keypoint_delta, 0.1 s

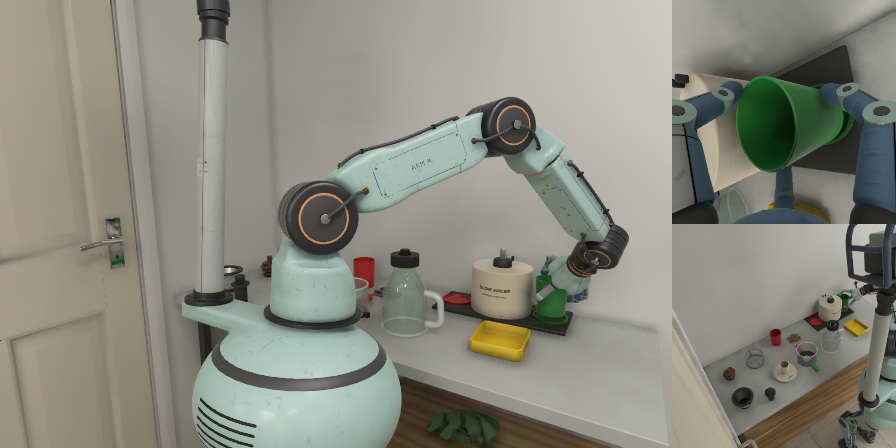R 548 361 1027, 0 64 77, 1 77 -64, 79, tips 0 -51 146, 39 23 146, -39 23 146. Base. Camera 449, 0 17 99, 100 2 0

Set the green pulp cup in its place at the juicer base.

R500511500500511490500489510t500505500i487496498m513496498
